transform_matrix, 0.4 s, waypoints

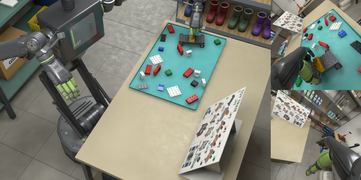R 370 -325 1262, 0 0 -100, 100 0 0, 96, tips 15 -12 123, 21 106 124, 4 106 125, -13 107 122, -28 104 102. L 356 613 891, -1 0 -100, -55 84 1, 36, tips 15 -13 110, 15 -85 115, 6 -43 71, -10 -40 63, -21 -39 57. Base. Camera 1169 -771 2323, -43 45 -78, 75 66 -3
right matrix: 0.002 1.000 -0.003 0.370 1.000 -0.002 0.001 -0.325 0.001 -0.003 -1.000 1.262; gripper: 0.096; thumb: 0.015 -0.012 0.123; index: 0.021 0.106 0.124; middle: 0.004 0.106 0.125; ring: -0.013 0.107 0.122; little: -0.028 0.104 0.102
left matrix: -0.836 -0.549 -0.014 0.356 -0.549 0.836 -0.001 0.613 0.013 0.007 -1.000 0.891; gripper: 0.036; thumb: 0.015 -0.013 0.110; index: 0.015 -0.085 0.115; middle: 0.006 -0.043 0.071; ring: -0.010 -0.040 0.063; little: -0.021 -0.039 0.057
base: 0.000 0.000 0.000

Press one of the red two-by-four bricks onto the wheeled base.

right matrix: 0.002 1.000 0.000 0.367 1.000 -0.002 0.001 -0.325 0.001 0.000 -1.000 1.263
left matrix: -0.716 -0.699 -0.010 0.272 -0.699 0.716 -0.001 0.615 0.008 0.006 -1.000 0.881; gripper: 0.032; thumb: 0.015 -0.015 0.110; index: 0.015 -0.078 0.111; middle: 0.006 -0.044 0.074; ring: -0.010 -0.040 0.067; little: -0.021 -0.039 0.059
base: 0.000 0.000 0.001
